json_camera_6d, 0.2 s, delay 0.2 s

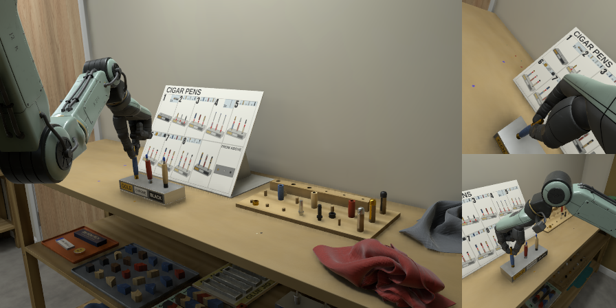R -270 -9 1231, 7 95 30, 30 -31 90, 0, tips 19 45 149, 22 67 150, 8 54 76, -13 51 67. Camera 414, -4 -97 -26
{"arm": {"position": [-0.270, -0.009, 1.231], "rotation": [-0.951, -0.029, 0.307, 0.301, -0.309, 0.902], "gripper": 0.000, "thumb": [0.019, 0.045, 0.149], "index": [0.022, 0.067, 0.150], "middle": [0.008, 0.054, 0.076], "ring": [-0.013, 0.051, 0.067]}}

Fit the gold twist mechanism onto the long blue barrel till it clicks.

{"arm": {"position": [-0.270, 0.001, 1.232], "rotation": [-0.951, -0.027, 0.307, 0.301, -0.302, 0.905], "gripper": 0.000, "thumb": [0.021, 0.056, 0.145], "index": [0.023, 0.058, 0.147], "middle": [0.008, 0.054, 0.076], "ring": [-0.013, 0.051, 0.068]}}
